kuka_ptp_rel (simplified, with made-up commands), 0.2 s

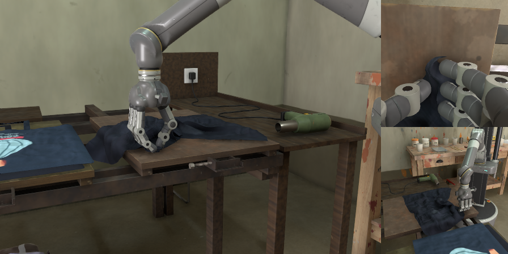R joints -1 51 -2 72 -16 66 -61, 737 4 24, 1 1 -100, 75 67 1, 11, tips 0 -30 175, 30 2 177, 0 4 177, -30 3 177. Torso joints 586. Camera 336 964 302, 28 -94 -22, -96 -28 0

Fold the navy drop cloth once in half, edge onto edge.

PTP_REL {A1 0.00, A2 -0.08, A3 0.00, A4 0.11, A5 0.02, A6 -0.06, A7 0.01}
GRIP(0.0)
SET_thumb({thumb_x 0.0, thumb_y 6.4, thumb_z -1.5})
SET_index({index_x 0.0, index_y -2.6, index_z -1.3})
SET_middle({middle_x 0.0, middle_y -3.1, middle_z -1.1})
SET_ring({ring_x 0.0, ring_y -2.4, ring_z -1.3})
